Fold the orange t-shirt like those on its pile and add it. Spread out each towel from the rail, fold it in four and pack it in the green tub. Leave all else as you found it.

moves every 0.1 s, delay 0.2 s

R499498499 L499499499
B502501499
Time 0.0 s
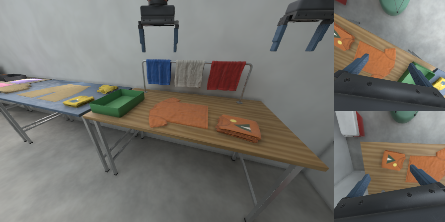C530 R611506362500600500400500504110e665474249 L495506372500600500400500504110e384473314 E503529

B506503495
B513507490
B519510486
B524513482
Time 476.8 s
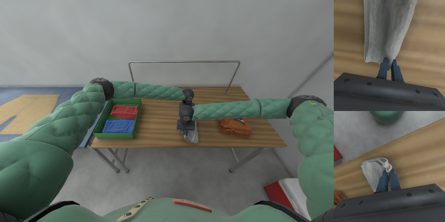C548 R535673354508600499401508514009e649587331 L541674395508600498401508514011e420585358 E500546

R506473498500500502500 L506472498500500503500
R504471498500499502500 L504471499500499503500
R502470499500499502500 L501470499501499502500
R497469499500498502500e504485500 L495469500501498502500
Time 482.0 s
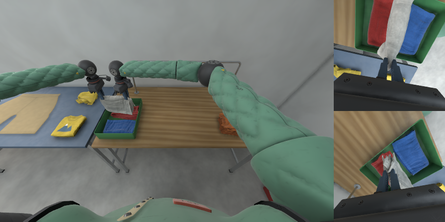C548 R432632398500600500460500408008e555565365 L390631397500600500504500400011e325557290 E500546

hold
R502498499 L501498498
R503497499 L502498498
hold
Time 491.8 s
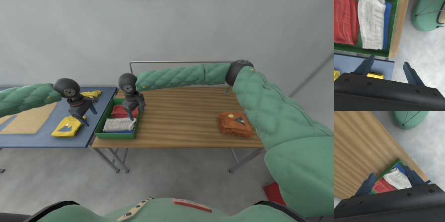C548 R462628357500600501447500415081e588564364 L393630348500600501494501400080e312558252 E500546

R546488486500512499500 L502490483500505500500
R547489487500511500500 L502491483500505500500
R547491487500511500500 L502491483500505500500
R548491487500511500500 L502491483500505500500
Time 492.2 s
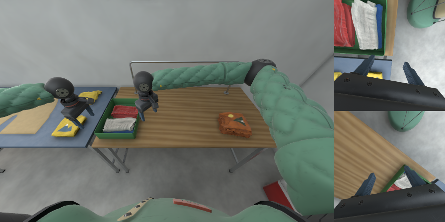C548 R481623351500600501433500426081e607562360 L394625341500600500486500401080e311557246 E500546

R547491487499512500500 L502491484500505500500
R546492488499512499500 L502492484500505500500
R546493488500512499500e540493477 L502493483500505501500
R546493488500512500500 L502493483500505501500e499501493
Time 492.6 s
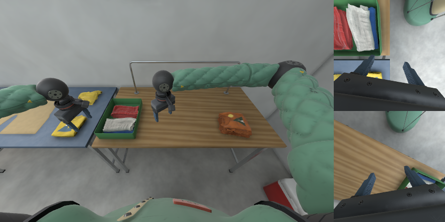C548 R501619347499600500421500439081e627561352 L394622334500600501478501402080e310557240 E500546

R545492489500512500500 L502492484499505500500
R547492489500513500500 L502492484500505500500
R546496489499513500500 L502495483500505500500
R545494491500512500500 L502494485500505500500
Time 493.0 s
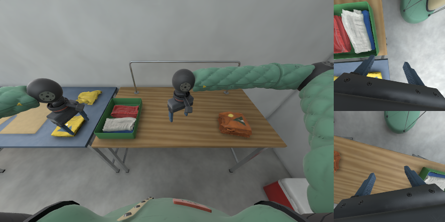C548 R521616342500600501411500454081e647557340 L395618327500600500470500404080e310556234 E500546

R541495491500511499500 L502495487500505500500
R537497492500510499500 L502496488499504500500
R528498494500507500500 L501497490499503500500
R520498496500505500500 L501497493500502500500
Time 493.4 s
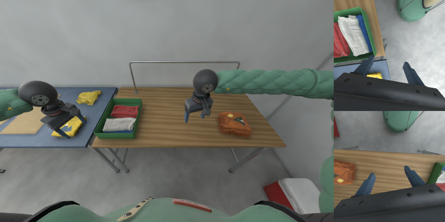C548 R540614339500600501404500472081e665557324 L395617322500600501463501407080e309556229 E500546

R510498498 L501498496
hold
hold
hold
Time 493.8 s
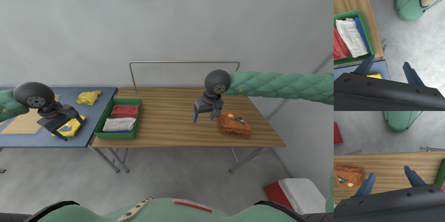C548 R548613338500600501402500480081e672557316 L395616319500600500460500408080e309556227 E500546

hold
hold
R502499498 L502498498
L502498498
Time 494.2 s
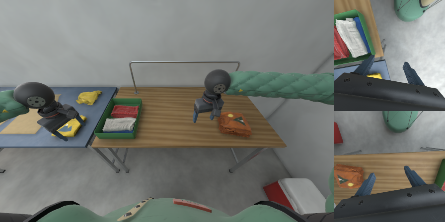C548 R548613338500600500402500479081e672557315 L395616319500600500460500408080e309556226 E500546

hold
hold
hold
hold
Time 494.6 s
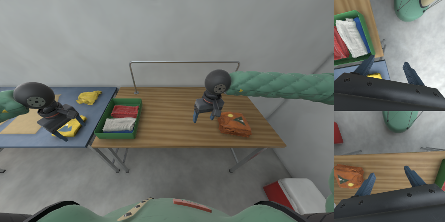C548 R548613338500600501402500479081e672557315 L395616319500600500460500408080e309556227 E500546

hold
hold
hold
hold
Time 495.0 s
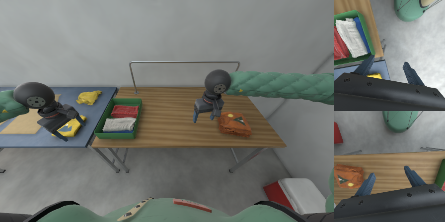C548 R548613338500600501402500479081e672557315 L395616318500600500460500408080e309556226 E500546

hold
hold
hold
hold
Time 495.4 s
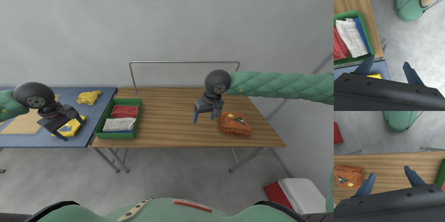C548 R548613338500600501402500479081e672557315 L395616318500600500460500408080e309556226 E500546

done
